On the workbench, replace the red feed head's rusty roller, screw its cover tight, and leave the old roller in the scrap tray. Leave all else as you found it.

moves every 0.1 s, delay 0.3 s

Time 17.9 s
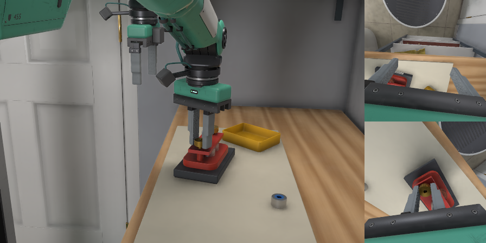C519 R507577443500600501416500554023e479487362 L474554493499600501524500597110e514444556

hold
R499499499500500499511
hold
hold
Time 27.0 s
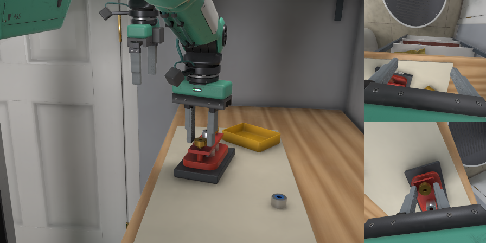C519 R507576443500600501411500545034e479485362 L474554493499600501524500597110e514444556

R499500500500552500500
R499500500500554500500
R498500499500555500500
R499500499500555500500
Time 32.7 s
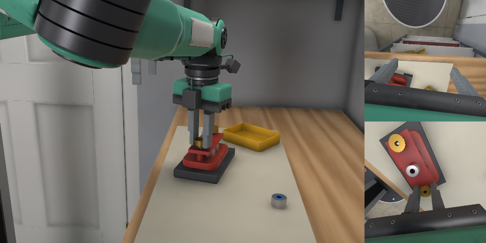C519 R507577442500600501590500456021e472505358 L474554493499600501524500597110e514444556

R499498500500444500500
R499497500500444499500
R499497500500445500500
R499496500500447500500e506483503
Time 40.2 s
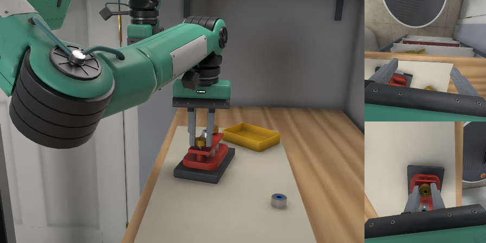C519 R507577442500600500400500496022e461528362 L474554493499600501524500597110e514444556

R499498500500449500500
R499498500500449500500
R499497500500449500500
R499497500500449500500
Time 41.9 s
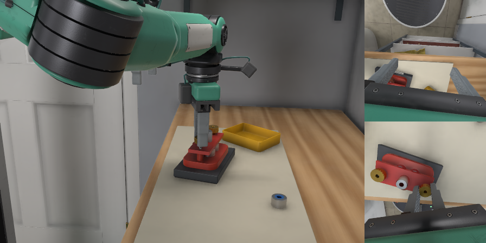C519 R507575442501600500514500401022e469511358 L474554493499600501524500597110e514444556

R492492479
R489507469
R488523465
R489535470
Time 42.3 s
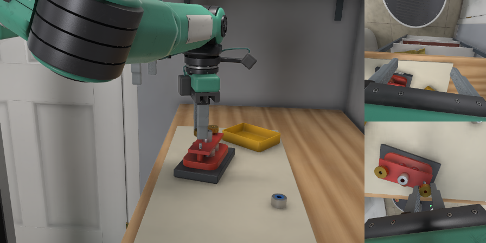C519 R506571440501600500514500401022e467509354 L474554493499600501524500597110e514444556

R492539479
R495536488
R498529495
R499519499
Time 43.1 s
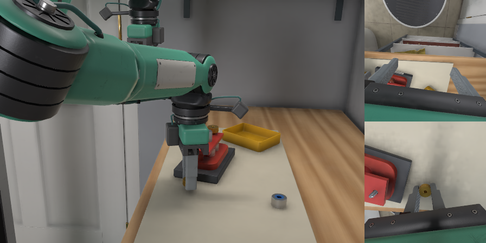C519 R501592425501600500514500401022e456517346 L474554493499600501524500597110e514444556

hold
R499500500500500500520
hold
R499500500
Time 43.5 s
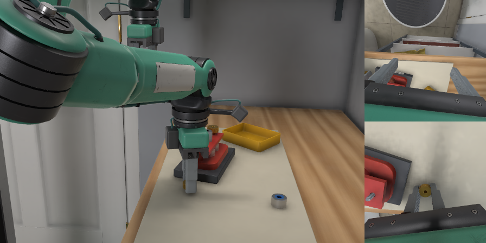C519 R501593425501600500514500401022e456517346 L474554493499600501524500597110e514444556

hold
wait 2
R499496500
R499493500
R499491500
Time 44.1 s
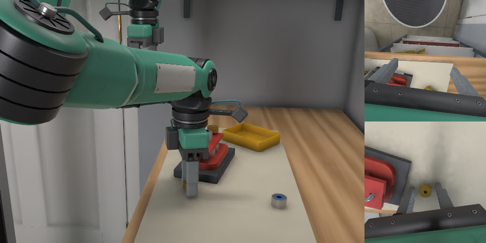C519 R501593425501600500514500401042e456517346 L474554493499600501524500597110e514444556

R499489500
R500482501
R500474503e507486499
R502466509
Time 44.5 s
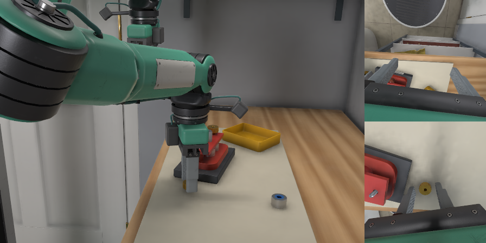C519 R501590425501600500514500401042e456516346 L474554493499600501524500597110e514444556

R504462516
R508464526
R511469533
R512478540
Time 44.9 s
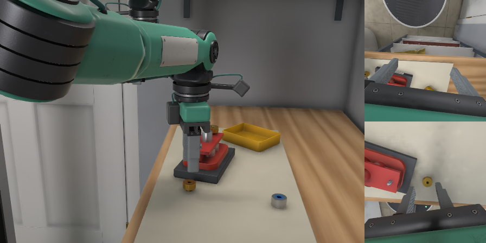C519 R502577428501600500514500401042e460510347 L474554493499600501524500597110e514444556

R513486543
R514493545
R514498544
R512503539
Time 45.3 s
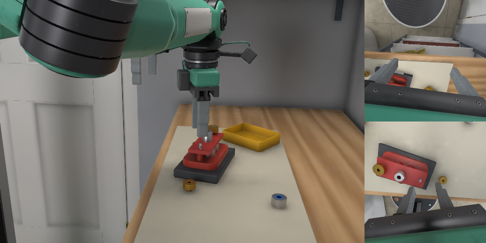C519 R508568444500600500514500401042e471508359 L474554493499600501524500597110e514444556

R510506533
R507507523
R504506515
R502504506
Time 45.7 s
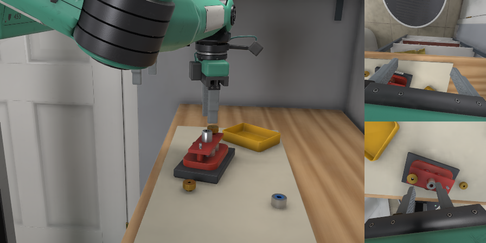C519 R514569460500600500514500401042e479510375 L474554493499600501524500597110e514444556

hold
R499500499
hold
R498500500
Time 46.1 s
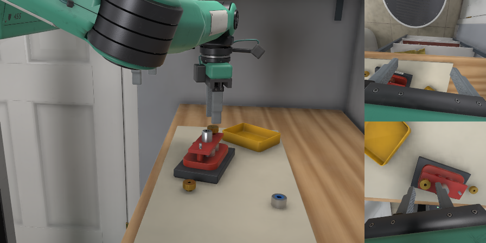C519 R515571464500600500514500401042e480511379 L474554493499600501524500597110e514444556

R498505499
R499512499
R499514499
R499512500
R499509500
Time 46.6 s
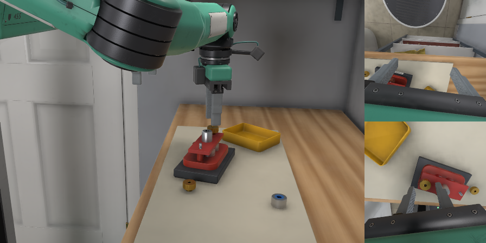C519 R515573464500600500514500401042e479512379 L474554493499600501524500597110e514444556

R499506499
hold
hold
R499499500500500500460
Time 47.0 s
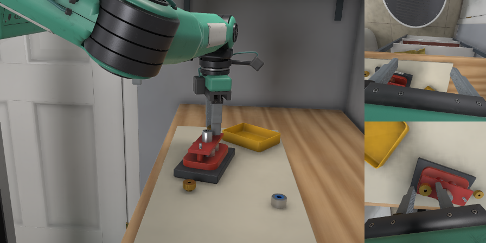C519 R515578464500600500514500401042e479514380 L474554493499600501524500597110e514444556

R499499500500500500460
R499499500500500500468
hold
hold
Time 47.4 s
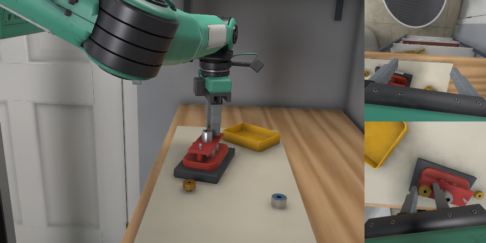C519 R515578464500600500514500401022e479514380 L474554493499600501524500597110e514444556

hold
R499499499500489500500
R499500499500480500500
R499500499500478500500
R499501499500483500500
R499501499500490500500
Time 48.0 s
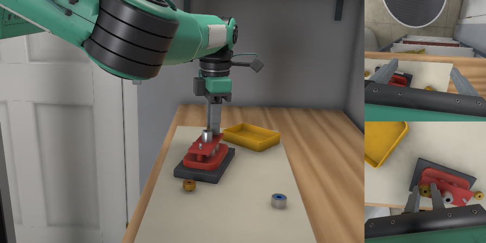C519 R515578464500600500524500403022e479513380 L474554493499600501524500597110e514444556

hold
hold
R498500499500485500500
R498500499500468500500
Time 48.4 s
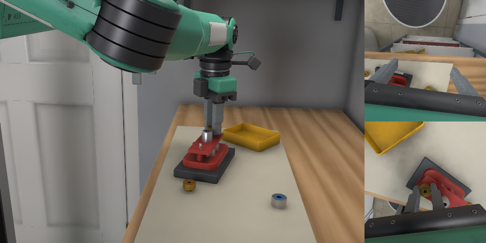C519 R515578464500600500543500410022e480512380 L474554493499600501524500597110e514444556

R498500499500456500500
R498499499500451500500
R498499499500448500500
R498499499500447500500
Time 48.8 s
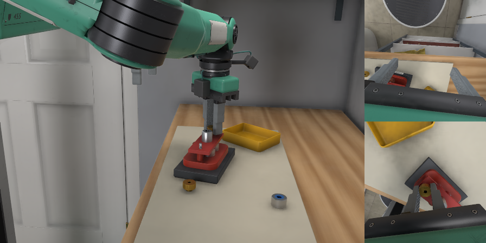C519 R515578465500600500567500426022e481509379 L474554493499600501524500597110e514444556

R498499499500447500500
R498499499500448500500
R498499499500448500500
R498499499500448500500
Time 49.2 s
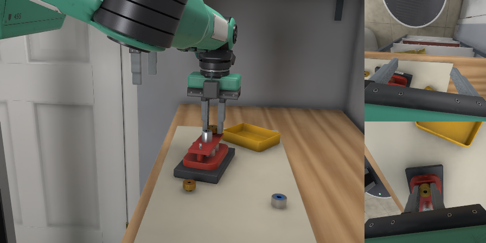C519 R515578465501600500600499491022e483504380 L474554493499600501524500597110e514444556

R498499499500448500500
R498499498500448500500
R498499498500447500500
R499499498500447500500
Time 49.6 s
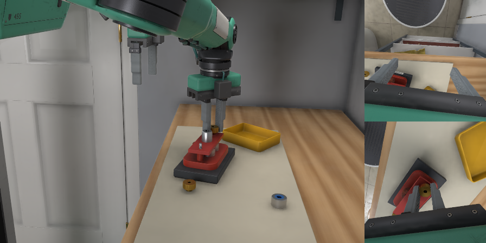C519 R515578465501600501579499561022e484499380 L474554493499600501524500597110e514444556

R499499498500448500500
R499499498500448500500
R499499498500448500500
R499499498500448500500
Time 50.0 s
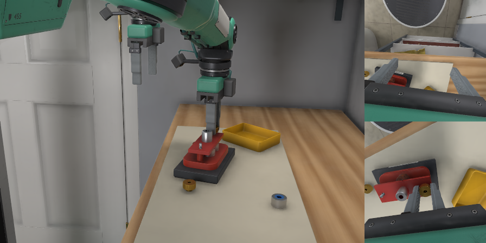C519 R515578465501600501516499599022e485495381 L474554494499600501524500597110e514444556

R499499498500451500500
R499499498500457500500
R499499498500473499500
hold
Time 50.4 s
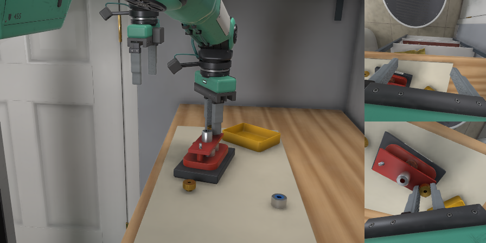C519 R515578465500600501445499584022e486492381 L474554494499600501524500597110e514444556

hold
hold
R499499498500500500512
hold
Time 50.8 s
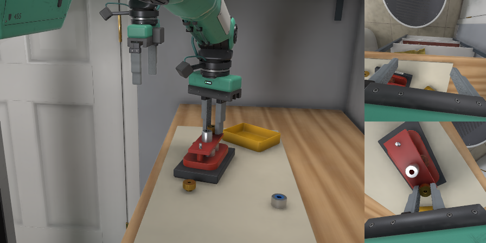C519 R515578465500600501422500562022e486491382 L474554494499600501524500597110e514444556

hold
hold
R499499501500509499500
R499499501500525499500
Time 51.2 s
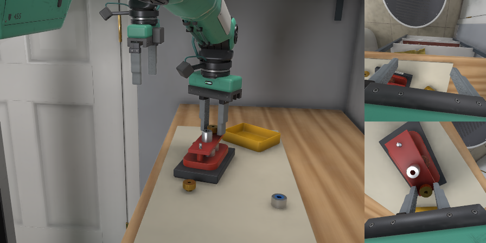C519 R515578464500600501421499562034e486491381 L474554493499600501524500597110e514444556

R499499500500540500500
R498499500500549500500
R498499499500553500500
R499499500500554500500
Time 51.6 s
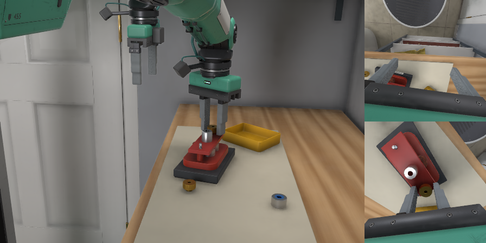C519 R515578465501600501438500578034e486492381 L474554493499600501524500597110e514444556

R499499499500554500500
R499500499500554500500
R499499499501555499500
R499499500501555499500
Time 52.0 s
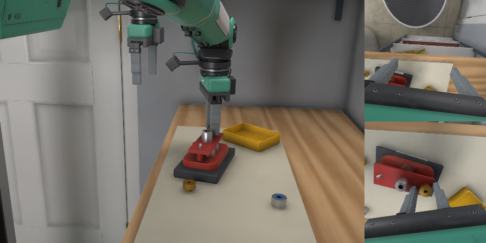C519 R515578465500600500508500600034e485496381 L474554493499600501524500597110e514444556

R499499500500555500500
R499499500500555500500
R499500500500555500500
R499499499500554500500
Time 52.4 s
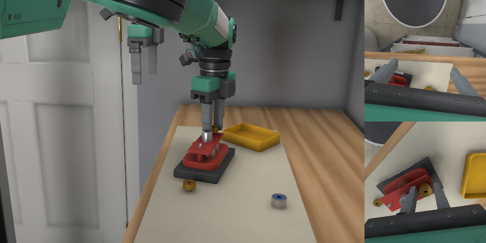C519 R515578465501600501576499565034e484500380 L474554493499600501524500597110e514444556

R499499499500554500500
R499499499500554499500
R499499500501554499500
R498500500501555500500
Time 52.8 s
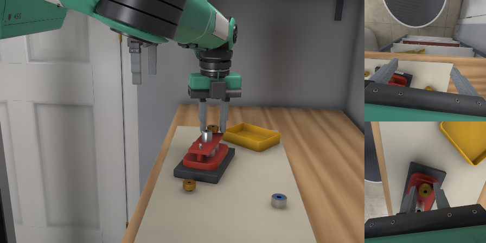C519 R515578464500600500600500492034e482505380 L474554493499600501524500597110e514444556

R499499499500555500500
R499500499500555500500e496511501
R499499500500555500500
R498499499500554500500
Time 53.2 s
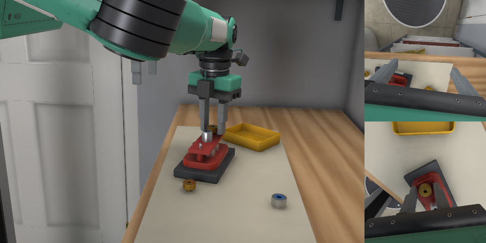C519 R515578465500600501565500424034e480511379 L474554493499600501524500597110e514444556

R499499499500554500500
R499499499500554500500
R499499500500555500500
R499499500500554500500
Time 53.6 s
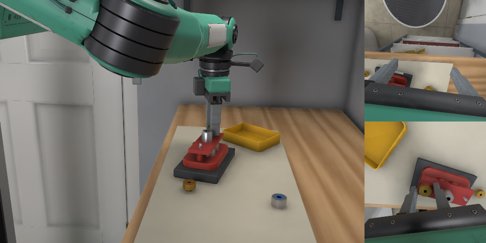C519 R515578464501600501493501400034e478516379 L474554493499600501524500597110e514444556

R499500500500555500500
R499500499500555500500
R498500499500552500500
R499499500500549500500
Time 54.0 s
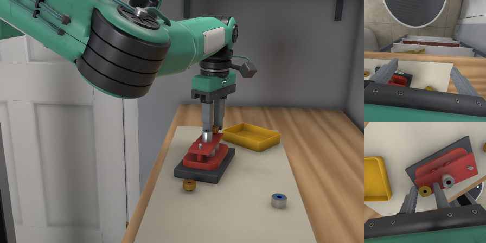C519 R515578464500600501425501434034e474523381 L474554493499600501524500597110e514444556

R499499500500537500500
R499499500500519500500
hold
hold
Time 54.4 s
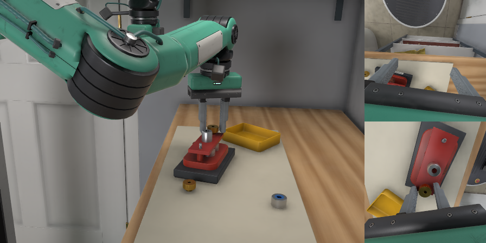C519 R515578464500600501400500501034e471529383 L474554493499600501524500597110e514444556

R499499500500499499466
hold
R499499499500500500500
hold
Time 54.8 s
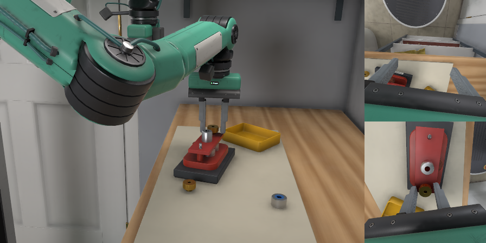C519 R515578464500600501401500510034e471530383 L474554493499600501524500597110e514444556

hold
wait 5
R499499498500483500500
R499499499500466500500
R499499499500454500500
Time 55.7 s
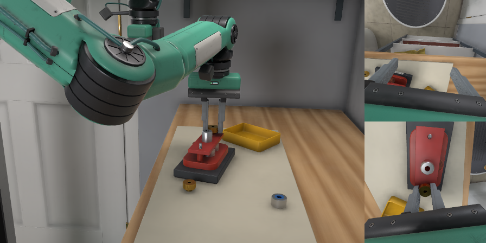C519 R515578464501600501401501510022e471530383 L474554493499600501524500597110e514444556

R499499499499449500500
R499499499499446500500
R499499499499445500500
R499499498499445500500
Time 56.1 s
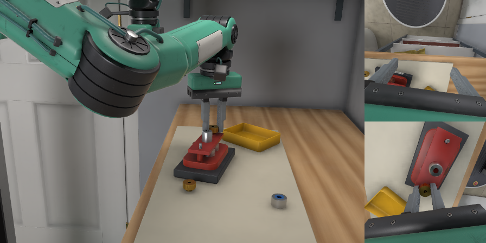C519 R515578464501600501408501462022e474524381 L474554493499600501524500597110e514444556

R499499498499445499500
R499499498499446499500
R499499498499445499500
R499499498500445499500
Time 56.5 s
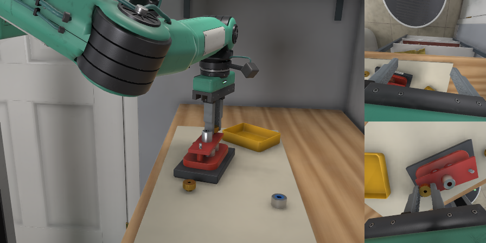C519 R515578464500600501462501408022e477517380 L474554493499600501524500597110e514444556

R499499498500445499500
R499499498500446499500
R499499498500446499500
R499499498500445499500
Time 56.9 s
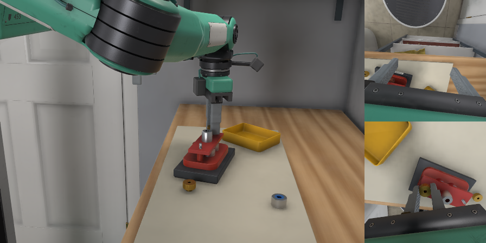C519 R515578464500600501538501408022e480510379 L474554494499600501524500597110e514444556

R499499498500445499500
R499499498500445499500
R499499498500445499500
R499499498500445499500
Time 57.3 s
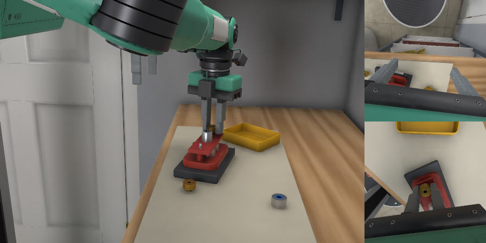C519 R515578465500600501592500462022e482505379 L474554494499600501524500597110e514444556

R499499498500445499500
R499499498500445499500
R499499498500446499500
R499499498500446499500
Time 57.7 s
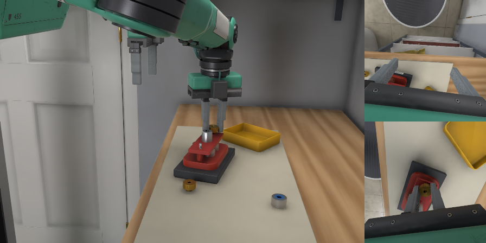C519 R515578465500600501592500538022e484500380 L474554494499600501524500597110e514444556

R499499498500445499500
R499499498500445499500
R499499498500445500500
R499499499500445500500
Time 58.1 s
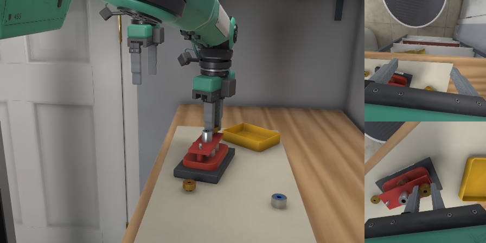C519 R515578465500600500539500592022e485495381 L474554493499600501524500597110e514444556

R499499499500446500500
R499499499500449500500
R499499499500455500500
R499499499500472500500
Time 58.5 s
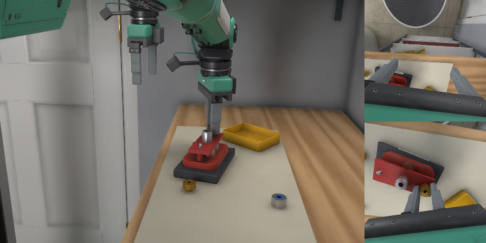C519 R515578465500600500462500593022e486492382 L474554493499600501524500597110e514444556

R499499499500489500500
hold
hold
R499499499500501500512
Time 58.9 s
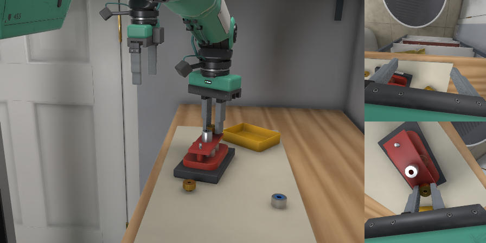C519 R515578465501600500421500561022e487490382 L474554493499600501524500597110e514444556

hold
hold
hold
R499499500500503500500
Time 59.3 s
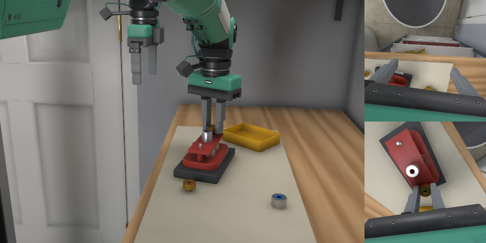C519 R515578464501600500421500561033e487490382 L474554493499600501524500597110e514444556

R498499500500516500500
R498499499501532500500
R498499499501545499500
R499499499500551500500
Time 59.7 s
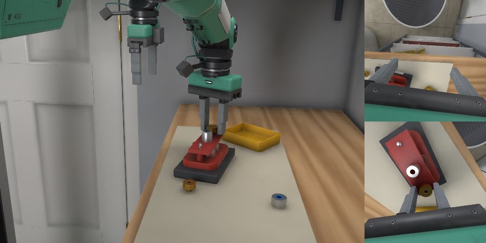C519 R515578464500600500423500564034e487491382 L474554493499600501524500597110e514444556

R499500499500553500500
R499499499500554500500
R499499500500555500500
R498499500500555500500
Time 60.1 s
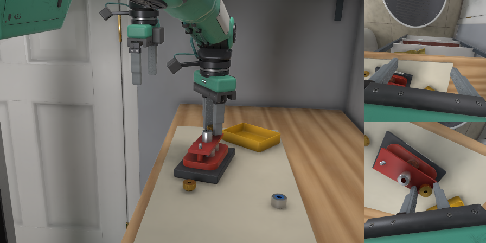C519 R515577464500600501477499597034e486494381 L474554493499600501524500597110e514444556

R499499499500554500500
R499499499500554499500
R499500499500555499500
R499499500501554500500
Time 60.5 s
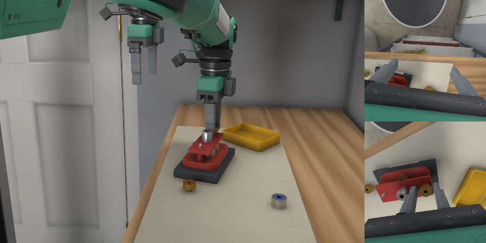C519 R515577464500600500553500585034e485497380 L474554493499600501524500597110e514444556

R499499500501554500500
R499499500500555500500
R498500500500555500500
R499500499500555500500
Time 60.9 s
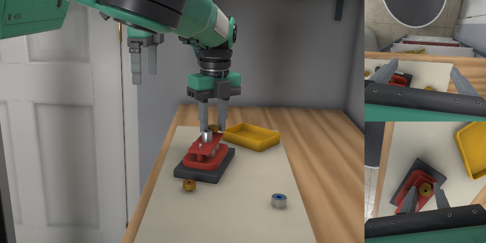C519 R515577464500600501597499523034e483502379 L474554493499600501524500597110e514444556

R499499499500554499500
R499499499500554499500
R499499500500554500500
R499499499500555500500
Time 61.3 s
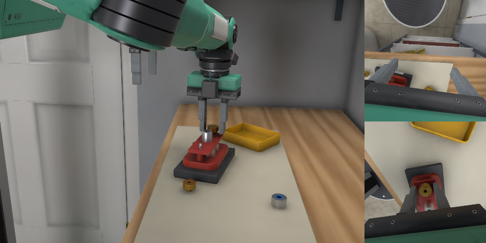C519 R515578464500600501585500447034e481507379 L474554493499600501524500597110e514444556

R499499500500555500500
R498500499500554500500
R499499500500554500500
R499499499500555500500
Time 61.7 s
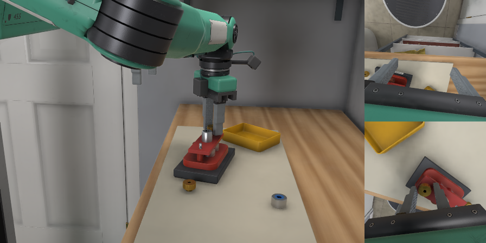C519 R515577464501600500524500403034e479513379 L474554493499600501524500597110e514444556

R499499500500555499500
R499500499500554499500
R499499500500554500500
R499499500500554500500
